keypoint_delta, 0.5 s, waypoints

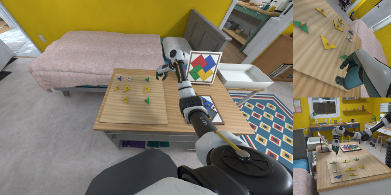R 132 510 589, 2 99 15, -99 0 13, 12, tips 15 27 125, 15 66 126, 6 44 74, -10 40 66, -22 39 59. Base. Camera 579, 3 79 62, 100 -4 0

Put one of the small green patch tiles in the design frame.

R402511536499495522508495521t500500500i500500500m500500499r500500500l500500500 B500500500
